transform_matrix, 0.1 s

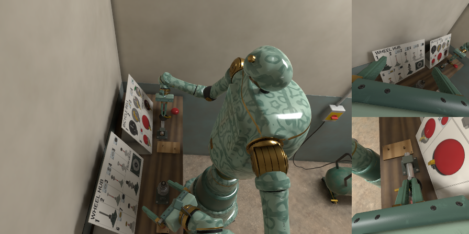R 390 -321 106, 0 65 -76, 100 0 1, 9. L 384 334 433, 68 -58 -44, -65 -76 0, 110. Base. Camera 383 608 1177, -5 -64 -76, -100 -1 8
right matrix: -0.008 1.000 0.004 0.390 0.764 0.004 0.645 -0.321 0.645 0.008 -0.764 0.106; gripper: 0.009
left matrix: 0.341 -0.647 0.682 0.384 -0.284 -0.762 -0.582 0.334 0.896 0.005 -0.444 0.433; gripper: 0.110
base: 0.000 0.000 0.000

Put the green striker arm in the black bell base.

right matrix: -0.007 1.000 0.004 0.391 0.767 0.003 0.642 -0.321 0.642 0.007 -0.767 0.100; gripper: 0.000
left matrix: 0.341 -0.648 0.681 0.385 -0.284 -0.762 -0.582 0.333 0.896 0.005 -0.444 0.433
